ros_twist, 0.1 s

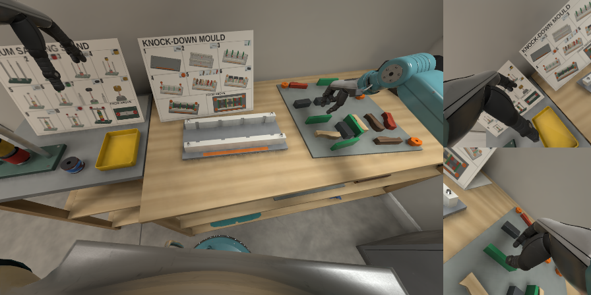R 643 -366 912, 1 0 -100, 98 21 1, 13, tips 15 27 125, 16 66 126, 6 43 74. L 466 365 1122, 0 0 -100, -97 -25 0, 96, tips 15 12 123, 21 -106 124, 4 -106 125. Base. Camera 163 5 1292, 57 4 -82, 7 -100 0

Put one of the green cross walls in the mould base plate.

right_twist: {linear: {x: -0.005, y: -0.004, z: -0.096}, angular: {x: 0.00, y: 0.00, z: 0.00}}
right_gripper: {position: 0.012}
right_thumb: {thumb_x: 0.000, thumb_y: 0.000, thumb_z: 0.000}
right_index: {index_x: 0.000, index_y: 0.000, index_z: 0.000}
right_middle: {middle_x: 0.000, middle_y: 0.000, middle_z: 0.000}
left_twist: {linear: {x: 0.000, y: 0.000, z: 0.000}, angular: {x: 0.00, y: 0.00, z: 0.00}}
left_gripper: {position: 0.096}
left_thumb: {thumb_x: 0.000, thumb_y: 0.000, thumb_z: 0.000}
left_index: {index_x: 0.000, index_y: 0.000, index_z: 0.000}
left_middle: {middle_x: 0.000, middle_y: 0.000, middle_z: 0.000}
cmd_vel: {linear: {x: -0.001, y: 0.004}, angular: {z: 0.00}}
